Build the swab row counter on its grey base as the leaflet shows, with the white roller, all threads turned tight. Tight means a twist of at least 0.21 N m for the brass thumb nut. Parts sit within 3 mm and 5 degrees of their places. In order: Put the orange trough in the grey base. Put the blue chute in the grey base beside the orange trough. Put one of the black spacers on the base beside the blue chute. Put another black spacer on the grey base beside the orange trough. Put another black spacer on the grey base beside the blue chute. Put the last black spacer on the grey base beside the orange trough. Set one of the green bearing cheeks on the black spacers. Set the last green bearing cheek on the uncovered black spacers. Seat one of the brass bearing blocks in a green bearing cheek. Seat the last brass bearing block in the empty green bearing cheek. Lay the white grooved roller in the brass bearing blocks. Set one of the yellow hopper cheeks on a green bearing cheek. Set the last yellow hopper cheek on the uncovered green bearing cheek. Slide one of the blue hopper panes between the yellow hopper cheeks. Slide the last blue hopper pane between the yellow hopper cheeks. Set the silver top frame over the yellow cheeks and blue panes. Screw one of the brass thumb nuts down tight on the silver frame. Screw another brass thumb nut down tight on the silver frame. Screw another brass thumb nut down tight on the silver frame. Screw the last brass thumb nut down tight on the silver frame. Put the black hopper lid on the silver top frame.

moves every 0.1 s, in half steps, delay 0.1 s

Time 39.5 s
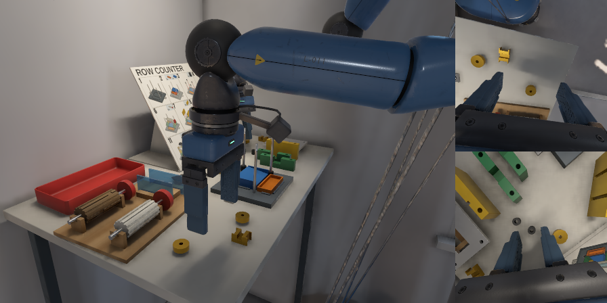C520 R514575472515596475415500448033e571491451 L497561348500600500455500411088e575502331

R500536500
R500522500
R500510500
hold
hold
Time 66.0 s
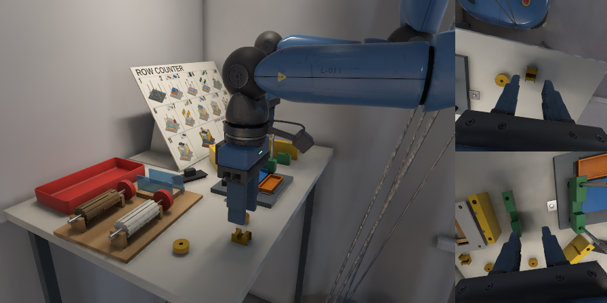C520 R530565453500600499450500413036e606500430 L508569360500600500455500411038e579498325

R517534532
R508516516
R503504505
hold
hold
R500520500 L500514500
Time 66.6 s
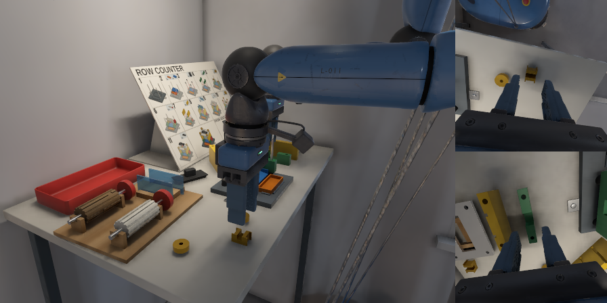C520 R532568456500600500450500413036e607500430 L508569360500600500455500411038e579498325

R501538502 L498530501
R501538502 L498542501
R498530501500500500471 L498546501
R500516500 L500538500
R500504500 L502524499
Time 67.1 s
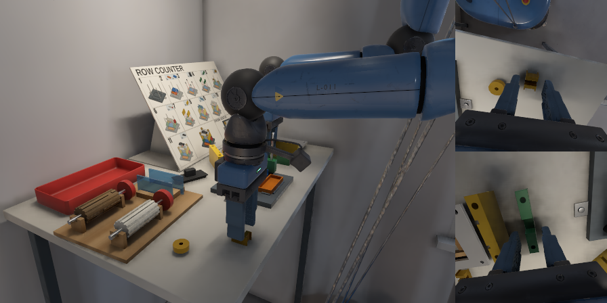C520 R532577457500600500450500413030e605500431 L508580360500600500455500411038e577498326

R502500499 L502510499
L500502500500498500500
hold
L500500500500500500472
hold
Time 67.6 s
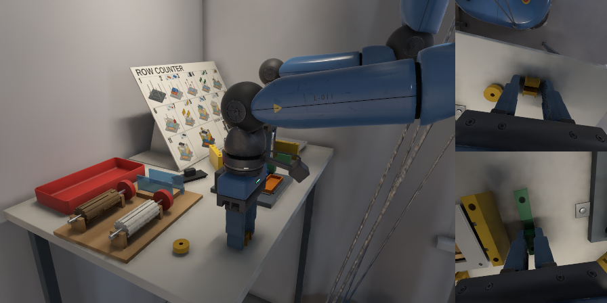C520 R532577457500600500450500413015e605500431 L508581360500600500456500410038e576498326

hold
hold
hold
hold
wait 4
R500478500
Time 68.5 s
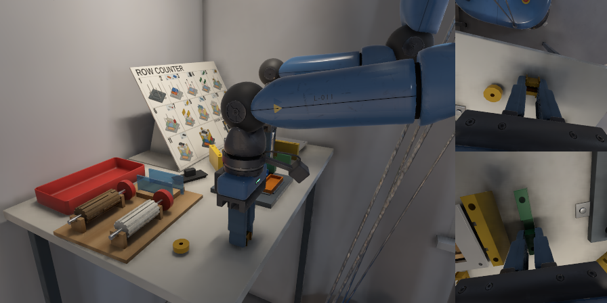C520 R532577457500600500450500413015e605500431 L508581360500600500455500411020e576498326

R500454500
R500428500
R499410498
R495402491
R490406481
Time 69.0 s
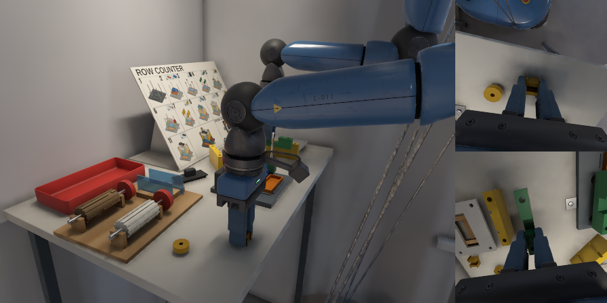C520 R532556456500600500450500413015e607500430 L508581360500600500455500411020e576498326

R475424457
R461448430
R452468417
R450480409
R449486407
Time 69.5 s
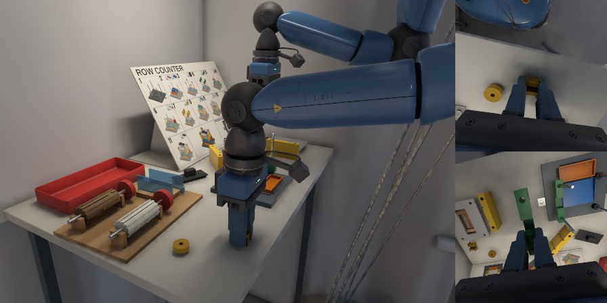C520 R523543440500600501450501413015e599499430 L508581360500600500455500411020e576498326

R450488409498498501500
R450488409
R448488410
R451488415
R459494427
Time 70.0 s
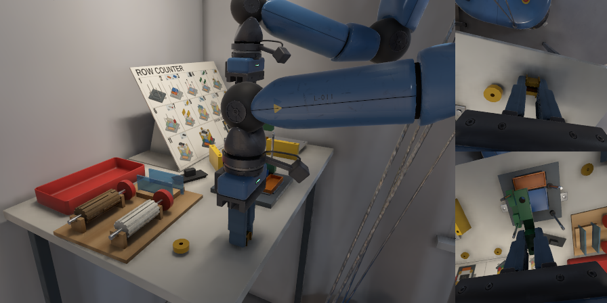C520 R509540415500600501451501413015e585496425 L508581360500600500455500411020e576498326

R475510452
R489522479
R497516495
hold
hold
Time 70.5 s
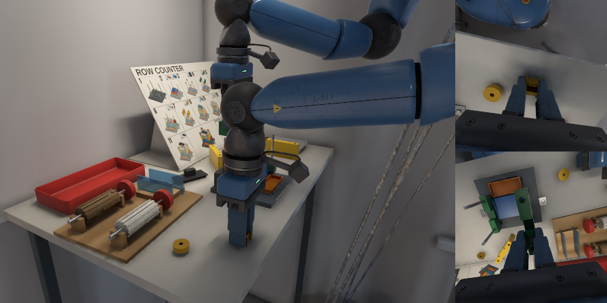C520 R504543406500600500451500413015e582495423 L508581360500600500455500411020e576498326

hold
R500506500500498500500
R500514500
R500520500
R500526500
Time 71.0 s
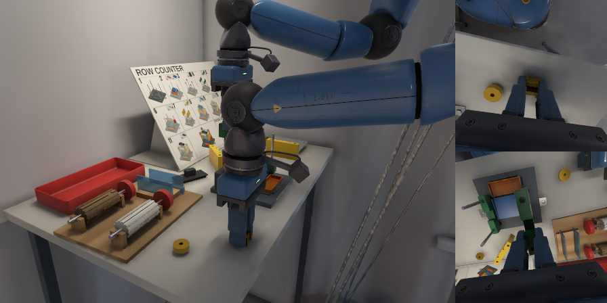C520 R504546406500600500452500412015e582495423 L508581360500600500455500411020e576498326

R501544502
R500560500
R500568500
R500570500
R500560500
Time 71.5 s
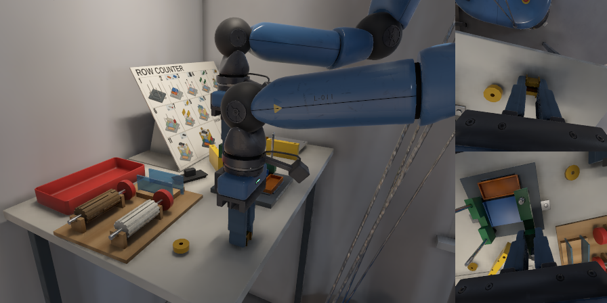C520 R504560406500600500452500412015e582495423 L508581360500600500455500411020e576498326

R500546500
R500530500
R502518499
R502508499
hold
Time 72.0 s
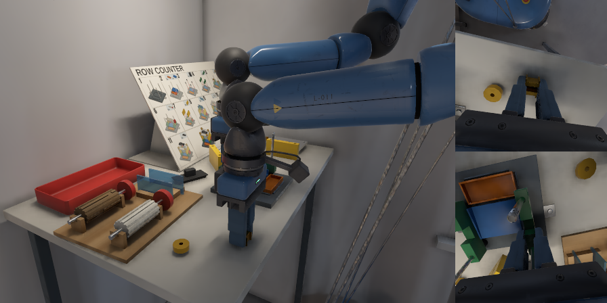C520 R504570406500600500452500412015e580495422 L508581360500600500455500411020e576498326

hold
R500500500500500500510
R500500500500500500509
hold
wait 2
R500500500
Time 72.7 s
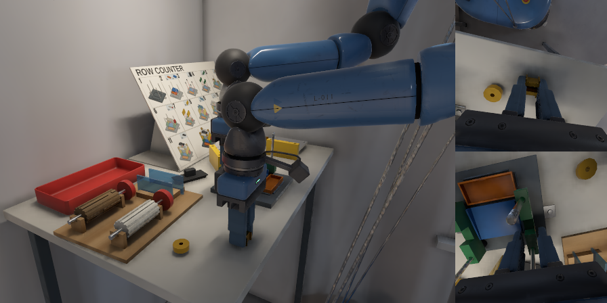C520 R504570406500600500452500412024e580495422 L508581360500600500455500411020e576498326

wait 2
R500488500
R500468500
R500442500 L500490504
R500418500 L501472511
R501404502 L501454529497502499500
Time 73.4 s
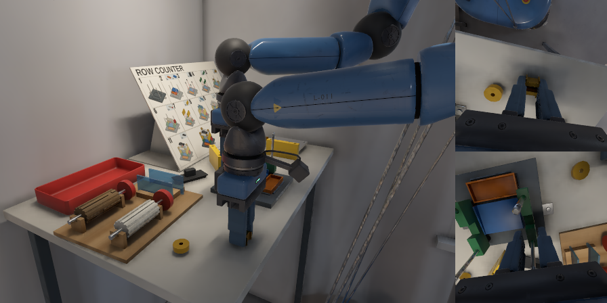C520 R504561406500600500452500412024e582495423 L508579360500600500455500411020e576498326

R504400507 L501444554495502498500
R509422529501502497521 L501438572492502497500
R518460565501504497500 L501436579491502496500
R527494590500504500500 L503436582494502497500
R531514597500504500500 L502436582494502497500
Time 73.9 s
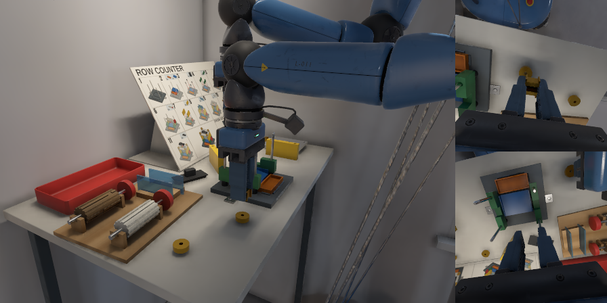C520 R508542419500600500450500413031e586497427 L508562380501600493453494412020e566500329

R531524599500504500500 L503434582492502497500
R531526597502506499500 L502434580492502497500
R530524595502506499500 L501456576494502497500
R530524595502504499500 L500494570494500497500
R529526598502504499500 L500532552496500497500
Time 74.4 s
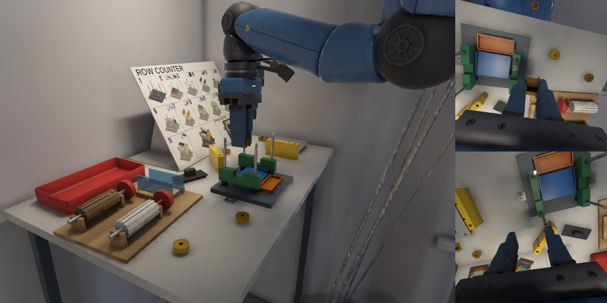C520 R516549446500600500446500416045e594498432 L509550401503599485452489413020e553499344

R529526598500506500500 L501562524
R531524597500506500500 L500570504500500500500
R530524595503506501500 L501558497
R530524595 L501536497
R530524595502504499500
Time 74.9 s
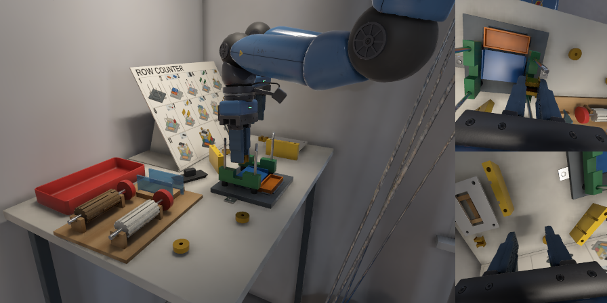C520 R524555470500600499442499418045e596498437 L509564404504599484452488413020e551499347

R529524598502506499500
R529526598502506499500
R527524594502504499500
R526524588503504501500 L500500500
R520528564503504501500
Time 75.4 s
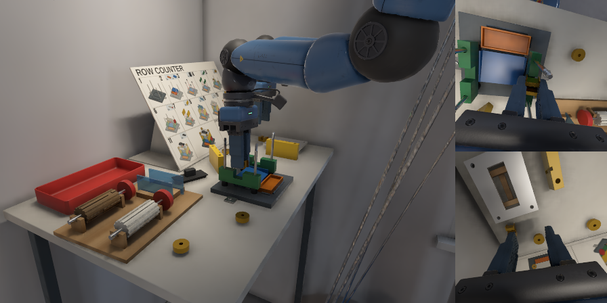C520 R532563496500600499439500421045e592496446 L509565404504599485452488413020e551499347

R509534529
R501528506
R498512501
R500502500500500500500
hold
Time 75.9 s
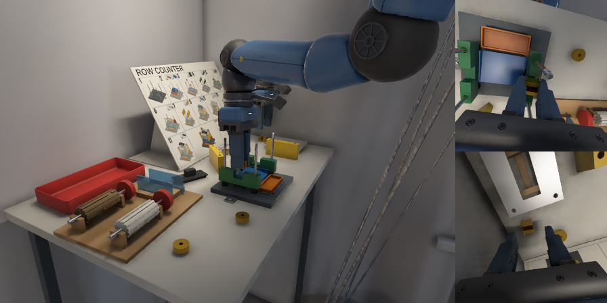C520 R534569503500600500438500422045e590495449 L509565404504599485452488413020e551499347

hold
L500500500
L500506500
R499498498 L499508498
L499506498
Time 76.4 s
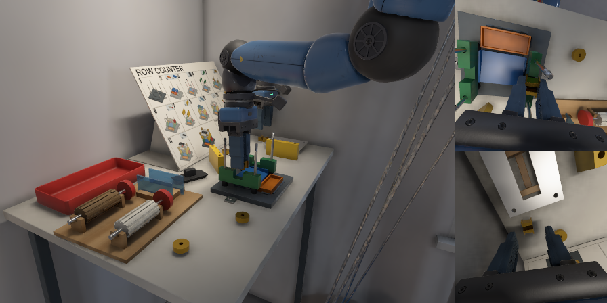C520 R534569503500600500438500422045e590496449 L509566404504599485452488413020e551499347

L499504498
R500500500 L497502499
hold
L497502499
L497502499503500501500
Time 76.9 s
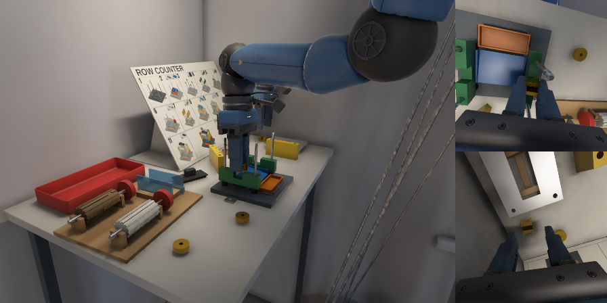C520 R534569503500600500438500422045e590495449 L508567404504599485452488413020e551499347

L497502499507500501500
L499504498511500503500
L500506500514500506500
L500508500516500505500
L500510500514500504500
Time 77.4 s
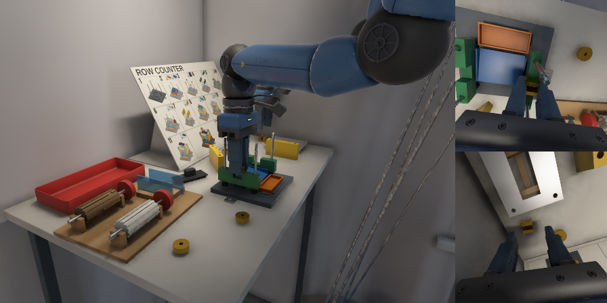C520 R534569503500600500438500422045e590496449 L508568404501600496452497412020e554500342

L500510500510500502500
L502512499
L502510499
L500506500
hold
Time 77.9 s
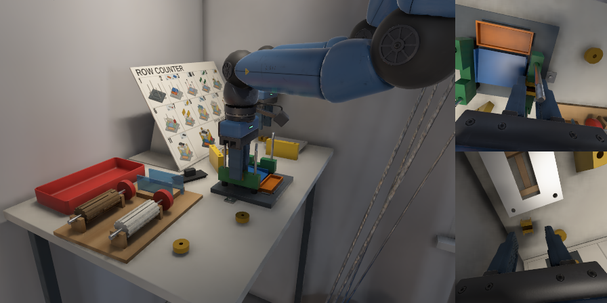C520 R534569503500600500438500422045e590495449 L508571404500600500452500412020e555500340

hold
R500516500 L500502500501500502510
R498532501500498500500 L500502500500500500508
R499542503
R499546503 L500498500500500500500
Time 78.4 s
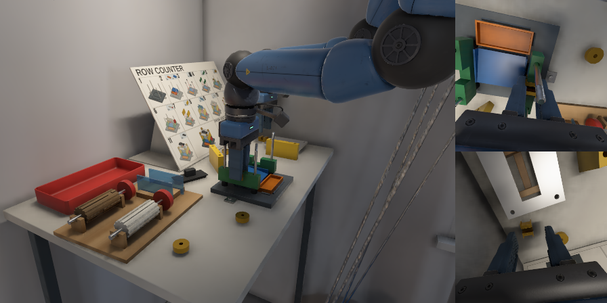C520 R534575503500600500438500421045e589495450 L508571404500600500452500412030e555500340

R500538500 L500480500
R502524499500500500464 L497464495500504500524
L478456480500522500500
R500500500 L457458461500542500500
L443476451500554500500
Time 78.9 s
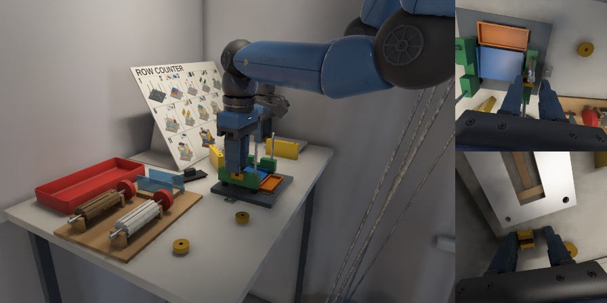C520 R534581503500600500438500421045e587494452 L505563401500600501442500419028e556500339

L435494446498562501500
L432502443498564501500
L434502442500564500500
L434502442498564501500
L432502443498564501500
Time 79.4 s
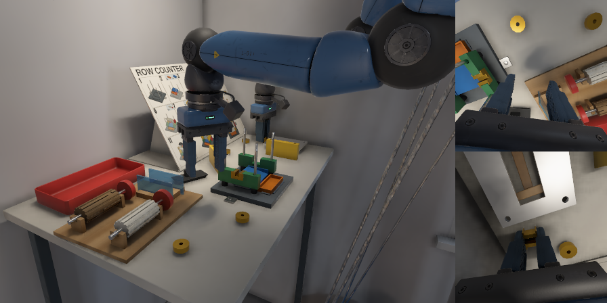C520 R534581503500600500438500421020e587494451 L487562385500600501406501465052e552500340

L432500443498564501500
L432500443498564501500
L434502444498562501500
L439502448501558502500
L452500460501546502500
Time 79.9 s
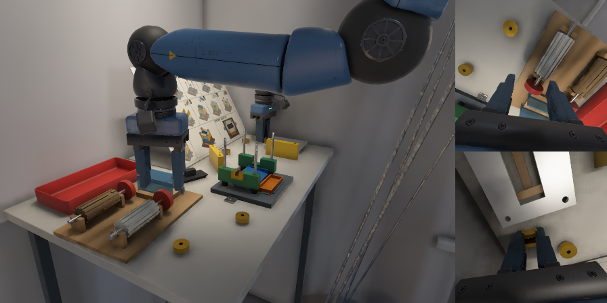C520 R534581503500600500438500421020e587494451 L467562368501600501405500530052e542498341

L468500474498530501500
L485500488498516501500
hold
hold
hold
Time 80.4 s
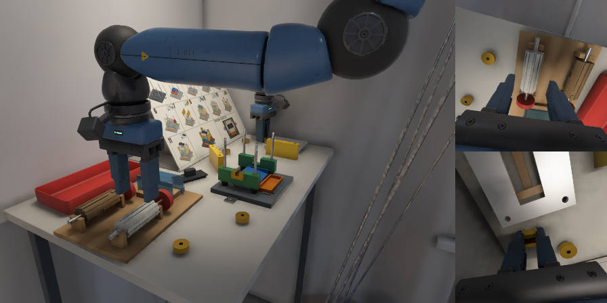C520 R534581503500600500438500421020e587494451 L462562365500600500410500544052e538497341

hold
R498484492 L502516499
R496468480502498499500 L502534499
R493464452501496497500 L502544499
R490466424500496496500 L499544498
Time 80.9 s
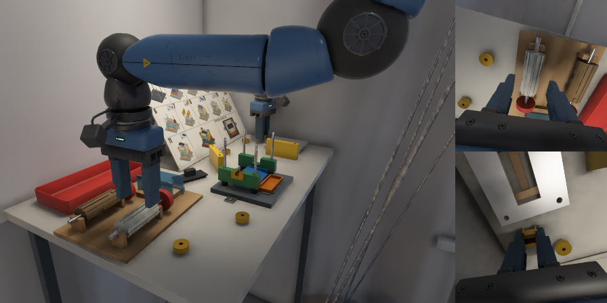C520 R533576498501600500439501420020e590496447 L463569365500600500410500543052e538497341

R487466410500494496500 L499536498
R485464406499494494500 L502526499500498500469
R485464406499494494500 L502514499
R485466406500494496500
R486466408500496496500
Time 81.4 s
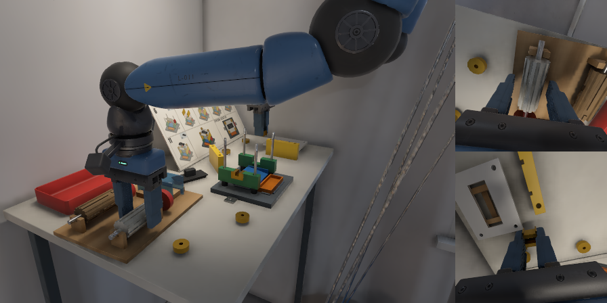C520 R528566472506600502444505417020e596499436 L463575364500600500410500543048e536497341

R486466408499496494500
R485464406501494493500
R485464406501494493500
R485466406499494494500
R485468406500494496500
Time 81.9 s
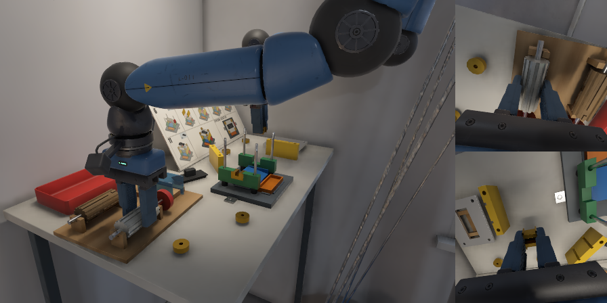C520 R524556446512599504449509415020e596499431 L463575364500600500410500543033e537497341

R485474406500496496500
R485488411499496494500
R488522434500496496500
R493554461
R495556482
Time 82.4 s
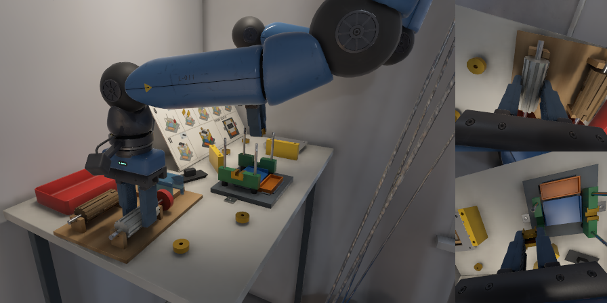C520 R521557427515599505452512413020e592498428 L463575364500600500410500543033e537497341

R497542495498500501500
R500522500
hold
hold
hold
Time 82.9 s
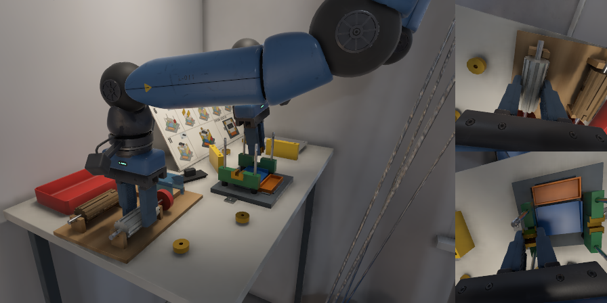C520 R521564426515599504452511413020e591498428 L463575364500600500410500543033e537497341

R502502499
R502506499
R502508499500498500500
R502508499
R500506500
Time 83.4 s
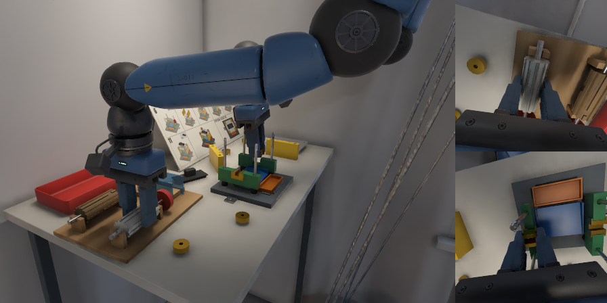C520 R521566426515599504453511412020e591498428 L463575364500600500410500543033e537497341

hold
R499500503
R500500504
R500502504
R499504503498500505500
